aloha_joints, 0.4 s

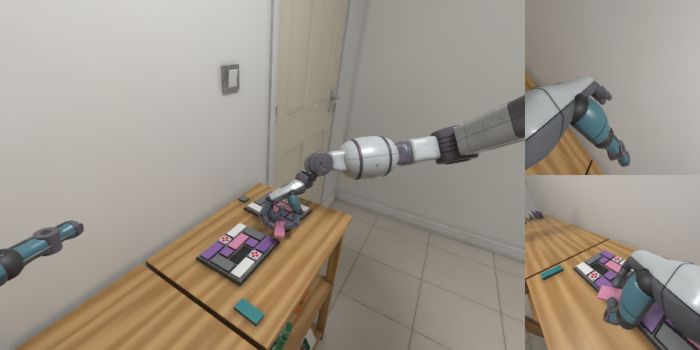R joints 25 57 -25 101 83 -42 9, 604 -294 53, -13 54 -83, 98 22 -1, 14, tips 24 34 134, 26 80 135, 9 56 79. L joints 39 22 2 102 63 -50 58, 814 227 384, 36 -93 -9, -93 -37 8, 119, tips 21 13 152, 30 -130 154, 6 -130 154. Torso joints 525. Camera 455 361 596, 27 -85 -46, -95 -31 2
[0.676, 0.387, 0.043, 1.773, 1.099, -0.864, 1.021, 1.00, 0.021, 0.013, 0.152, 0.030, -0.130, 0.154, 0.006, -0.130, 0.154, 0.430, 0.987, -0.445, 1.766, 1.446, -0.738, 0.149, 0.12, 0.024, 0.034, 0.134, 0.026, 0.080, 0.135, 0.009, 0.056, 0.079, 0.525]

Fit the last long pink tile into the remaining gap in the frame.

[0.676, 0.388, 0.044, 1.773, 1.100, -0.864, 1.020, 1.00, 0.021, 0.013, 0.152, 0.030, -0.130, 0.154, 0.006, -0.130, 0.154, 0.472, 0.772, -0.446, 1.828, 0.801, -0.791, 0.784, 0.00, 0.024, 0.038, 0.131, 0.027, 0.073, 0.133, 0.009, 0.056, 0.079, 0.525]
